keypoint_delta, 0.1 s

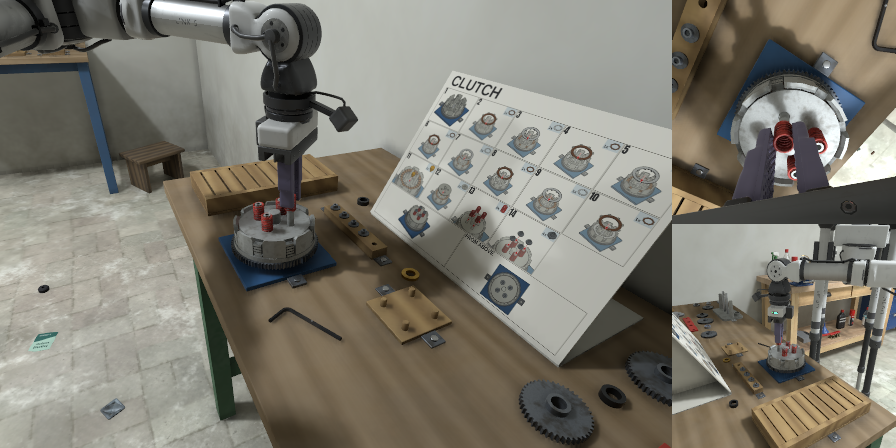R -55 280 553, 0 100 0, -27 0 -96, 16. Base. Camera 392, 3 51 86, 100 -5 0

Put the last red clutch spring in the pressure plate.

R500505500496500484505500516
